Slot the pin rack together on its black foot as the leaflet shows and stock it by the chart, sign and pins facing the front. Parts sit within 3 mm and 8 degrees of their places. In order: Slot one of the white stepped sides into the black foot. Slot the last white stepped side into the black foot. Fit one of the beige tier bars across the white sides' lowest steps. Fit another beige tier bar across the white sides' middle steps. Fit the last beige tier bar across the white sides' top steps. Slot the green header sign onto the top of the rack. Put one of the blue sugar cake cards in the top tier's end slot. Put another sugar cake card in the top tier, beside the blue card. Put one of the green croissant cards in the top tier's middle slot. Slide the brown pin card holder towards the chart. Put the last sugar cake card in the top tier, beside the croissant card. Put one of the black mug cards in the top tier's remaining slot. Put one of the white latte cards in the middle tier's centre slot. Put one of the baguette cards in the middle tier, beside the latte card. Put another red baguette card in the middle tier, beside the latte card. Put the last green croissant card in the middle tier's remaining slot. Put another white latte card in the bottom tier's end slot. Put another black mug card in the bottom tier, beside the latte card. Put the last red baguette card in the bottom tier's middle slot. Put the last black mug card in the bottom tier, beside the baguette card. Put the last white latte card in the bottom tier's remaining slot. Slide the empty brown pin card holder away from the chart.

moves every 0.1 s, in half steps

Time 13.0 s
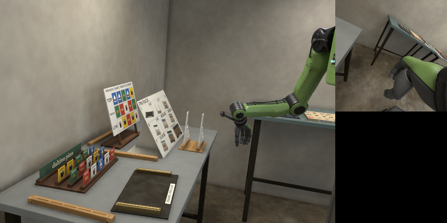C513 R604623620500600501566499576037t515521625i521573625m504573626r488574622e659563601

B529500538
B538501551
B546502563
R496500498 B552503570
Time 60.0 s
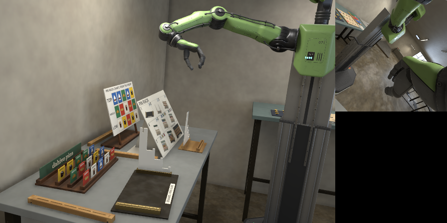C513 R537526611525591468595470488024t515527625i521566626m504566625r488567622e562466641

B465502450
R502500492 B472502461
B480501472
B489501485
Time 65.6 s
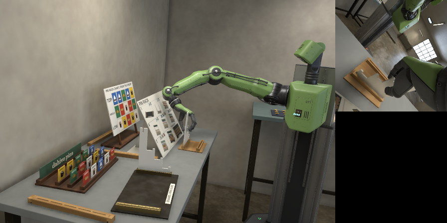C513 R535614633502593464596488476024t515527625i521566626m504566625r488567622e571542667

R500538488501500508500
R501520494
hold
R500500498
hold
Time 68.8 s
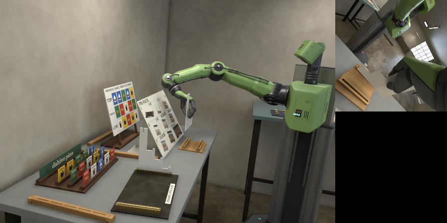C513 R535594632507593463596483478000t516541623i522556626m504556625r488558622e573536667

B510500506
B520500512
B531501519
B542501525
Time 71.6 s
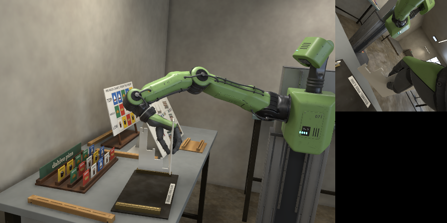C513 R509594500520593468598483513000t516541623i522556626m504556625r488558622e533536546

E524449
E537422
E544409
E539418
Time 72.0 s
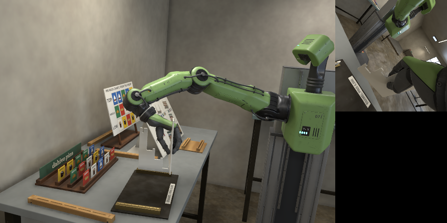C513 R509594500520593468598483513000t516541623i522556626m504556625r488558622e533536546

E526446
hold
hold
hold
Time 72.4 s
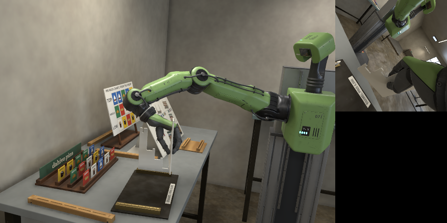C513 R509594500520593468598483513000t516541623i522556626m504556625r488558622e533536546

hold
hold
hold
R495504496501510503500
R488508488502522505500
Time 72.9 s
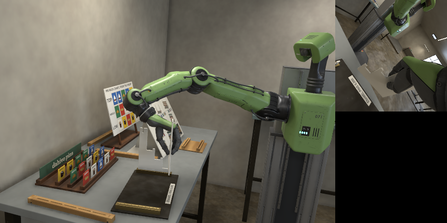C513 R508595499517593467598484507000t516541623i522556626m504556625r488558622e533536546

R484510483504530506500
R482512483504534506500
R481512480504536506500
R480510477503536504500
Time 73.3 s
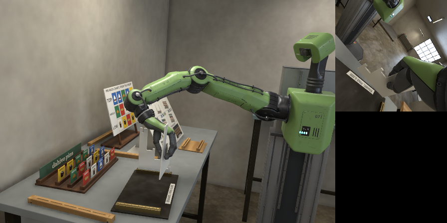C513 R504597495505594468598488482000t516541623i522556626m504556625r488558622e532535550

R480510477503536504500
R479512479502536501500
R479510479502538501500
R478510476502538501500
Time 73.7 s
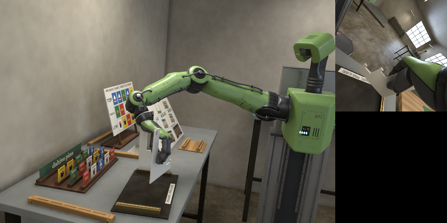C513 R499600490496595470589490455000t516541623i522556626m504556625r488558622e531536553

R478510476502536501500
R480512477500536500500
R480512477500536500500
R478510476501536498500
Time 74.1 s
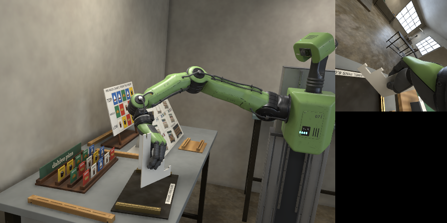C513 R494603485488596473573490433000t516541623i522556626m504556625r488558622e531536555

R478510476501538498500
R478510476499538497500
R480510477498536499500
R480510477498536499500
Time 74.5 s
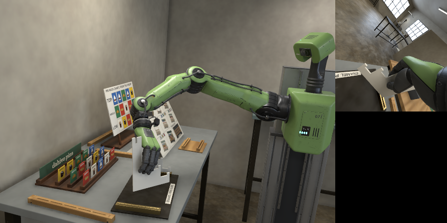C513 R489605480483596477551489415000t516541623i522556626m504556625r488558622e531537556

R480512477498536499500
R480512477496536498500
R480510477496536500500
R480510477496536500500
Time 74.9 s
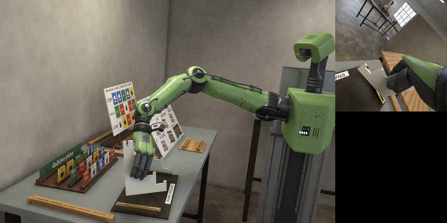C513 R484608475478596480526486404000t516541623i522556626m504556625r488558622e531536556

R480510477496536500500
R481510480496536500500
R484508483496532500500
R488506488495524502500
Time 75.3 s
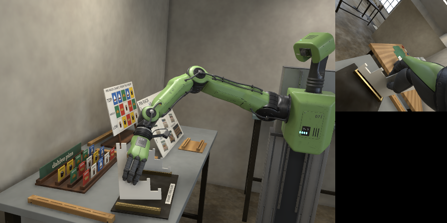C513 R480610472474595483501483401000t516541623i522556626m504556625r488558622e532536553

R493502492496514503500
hold
R500498500500500500500
R502498501
hold
R503500499
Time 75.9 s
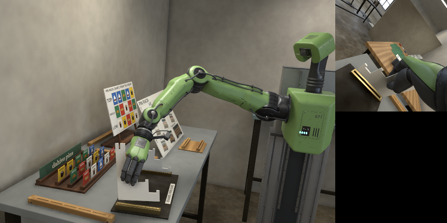C513 R479610471473595483498482402000t516541623i522556626m504556625r488558622e532536553

R505508498501502503500
R506516496
R508518497502502505500
R505514498
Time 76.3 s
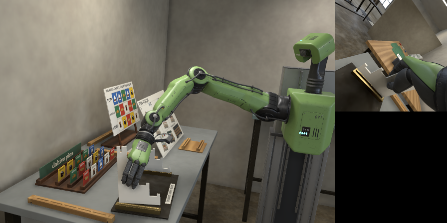C513 R480613470470594484497483402000t516541623i522556626m504556625r488558622e532536552

R504506500501502503500
R503502499
hold
hold
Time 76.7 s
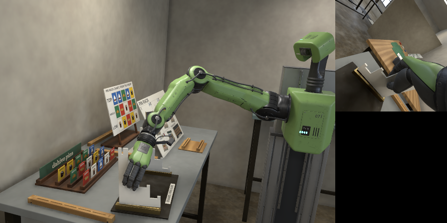C513 R481614470469594485496483402000t516541623i522556626m504556625r488558622e532536552

R498500499499500502500
hold
R501504498501500503500
R502506496502500505500
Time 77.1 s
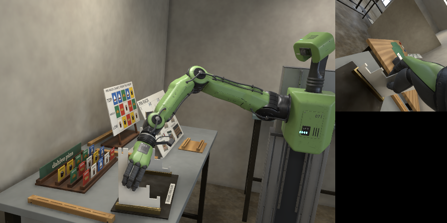C513 R480614470468594485496483401000t516541623i522556626m504556625r488558622e532536551

R499506497502500505500
R496502500
R496500500501500503500
hold
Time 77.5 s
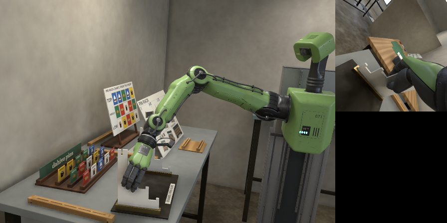C513 R480615470465593487496484401000t516541623i522556626m504556625r488558622e532535550

R501504498501500503500
R503508499501500503500
R503508499501500503500
R502508501501500503500
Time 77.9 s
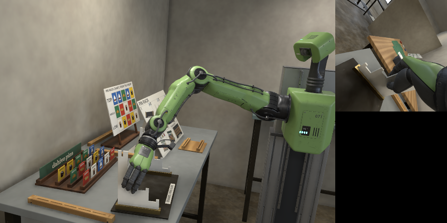C513 R480616470463592488496485401000t516541623i522556626m504556625r488558622e532536550

R502508501501500503500
R502508501501500503500
hold
hold
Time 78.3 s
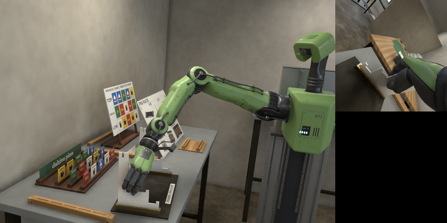C513 R480618470462592489497486401000t516541623i522556626m504556625r488558622e532536549

hold
Rt500486500i500508500m500508499r500509500
R501500498t502485499
Rt502484499i499508500m501508499
Rt500493500i500505500m500507501
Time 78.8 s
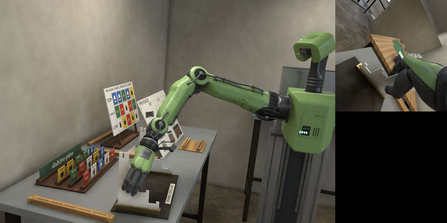C513 R480617470462592489496486401021t517528622i522564626m504564624r487566622e532536549

Rt498499502i500502500m500503502
Rt498502502i500501500m500501501
hold
Ri499500500m500499500
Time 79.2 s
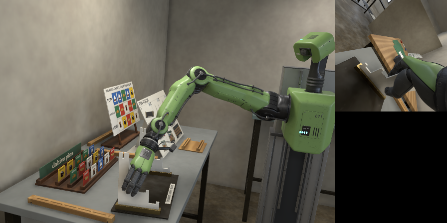C513 R480618470462592489496486401024t515527624i521566626m504566625r487567622e532536549

hold
R500500500
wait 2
R497480505496498485500
R496462509491498472500
R498456510494498471500
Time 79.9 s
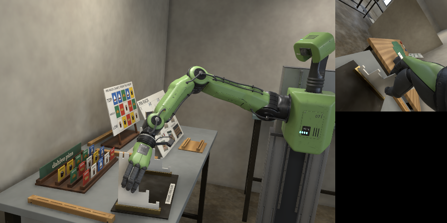C513 R480614471471595486496484401024t515527624i521566626m504566625r488567622e532536552

R501462507499498475500
R503460504500500478500
R505458503500500480500
R509446500499496484500
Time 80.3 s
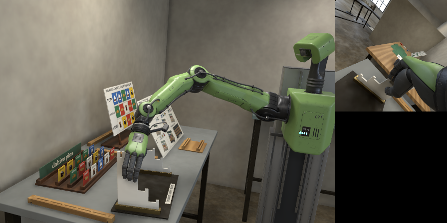C513 R481605472489598484494484402024t515527624i521566626m504566625r488567622e532535551

R512432493499492488500
R514424489498492490500
R517424492498492490500
R517424497500492491500
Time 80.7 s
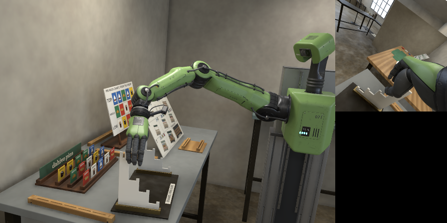C513 R484590470498598482498482402024t515527624i521566626m504566625r488567622e534530550

R518428500500492491500
R518436500500494491500
R515450501501494494500
R508470502
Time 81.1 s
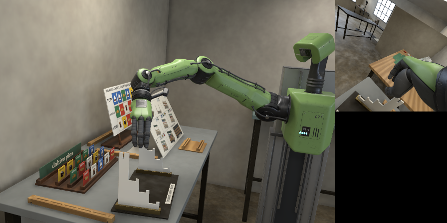C513 R488576470504598482503482402024t515527624i521566626m504566625r488567622e536525549

hold
hold
hold
hold
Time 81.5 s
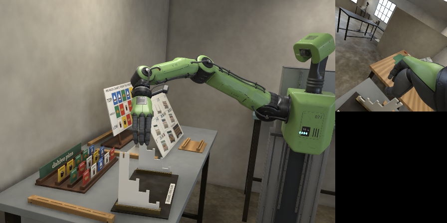C513 R488575470505598483503482402024t515527624i521566626m504566625r488567622e536525549

hold
hold
hold
Rt500493500i500509500m500509500r500509500
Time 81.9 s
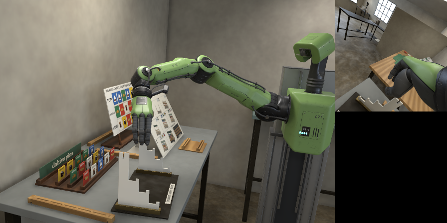C513 R488575470505598483503482402024t515527624i521566626m504566625r488567622e536525549

hold
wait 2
Rt500499500
hold
hold
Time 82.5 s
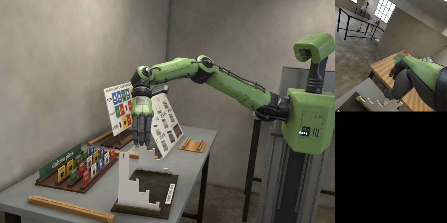C513 R488575470505598483503482402040t515520624i521575626m504575625r487576622e536525549

hold
hold
B504500497
B516500489
B532499477
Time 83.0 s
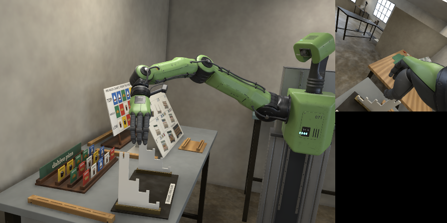C513 R485574471504598482501482402040t515520624i521575626m504575625r487576622e535525548

B545499468
R496504494 B550498466
B547499468
B537499475
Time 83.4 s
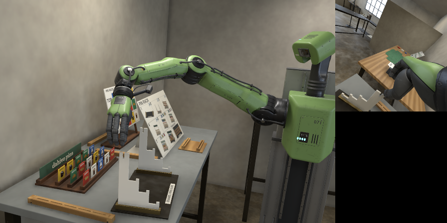C513 R469575467503598482491483402040t515520624i521575626m504575625r487576622e528525541

B521500485
R505496504 B510500494
B513500495
B527500490
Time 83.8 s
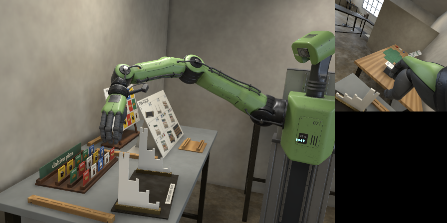C513 R466574468502598481489482402040t515520624i521575626m504575625r487576622e524525538

B541499484
B552499480
R497504497 B558499477
B559499476
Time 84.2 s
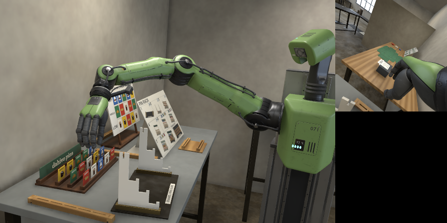C513 R451575457501598482483482403040t515520624i521575626m504575625r487576622e515525526

B557499477
B550499480
B540499483
B528499489
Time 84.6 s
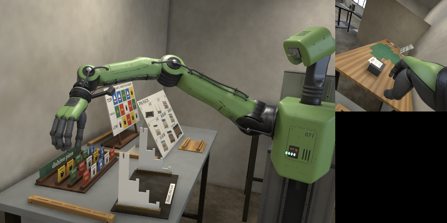C513 R437575451500598482477483404040t515520624i521575626m504575625r487576622e505525515

B513500496
hold
hold
hold
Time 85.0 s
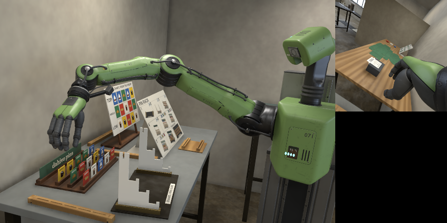C513 R436574451500598482477482404040t515520624i521575626m504575625r487576622e504525513

hold
hold
R502506500e500508500
R502520500e500522500
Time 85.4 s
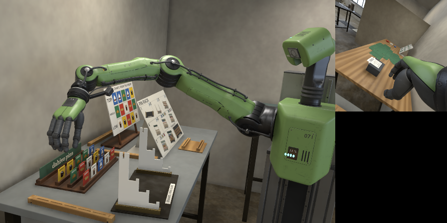C513 R436576450500598482477482404040t515520624i521575626m504575625r487576622e504525513

R500536500e500536500
R498550500e500544502
R500554500e498546502
R500546500e500544502
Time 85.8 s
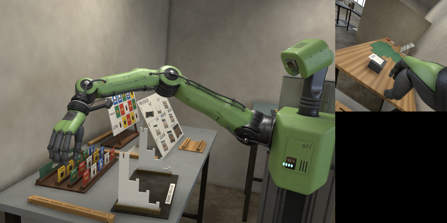C513 R436587450500598482477483404040t515520624i521575626m504575625r487576622e503534513

R500542500e500542500
R500538500e500540500
R500532498e500538498
R500518498e502528498
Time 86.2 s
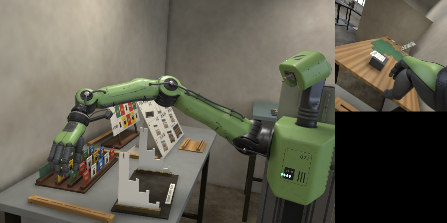C513 R436595450500598482477482404040t515520624i521575626m504575625r487576622e503543513

hold
R502498500
hold
hold
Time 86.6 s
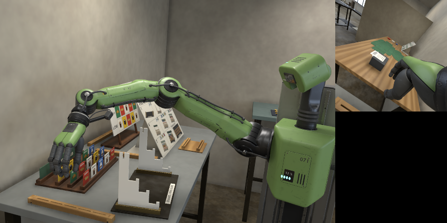C513 R436594450500598482477482404040t515520624i521575626m504575625r487576622e504545513

R498506502
R494526509504502499500
R489550516508502499500
R485570526511502498500
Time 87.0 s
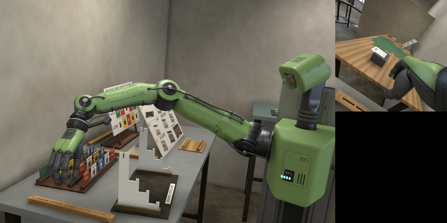C513 R435602453501599486476486404040t515520624i521575626m504575625r487576622e503547513

R484582532513504498500
R486586536513504498500
R487582538514502500500
R490570537512502500500
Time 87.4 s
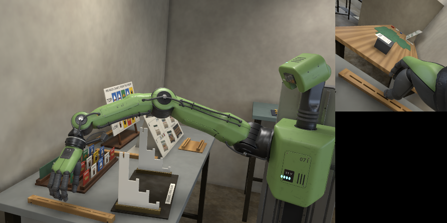C513 R432620461502600495474496404040t515520624i521575626m504575625r487576622e500554512

R493556531510502500500
R497532520506502499500
hold
hold
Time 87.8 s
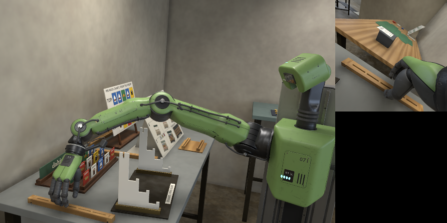C513 R431626465502600499472500404040t515520624i521575626m504575625r487576622e499557512

hold
R500518498502502502500
R502536498501502504500
R504538499501502504500
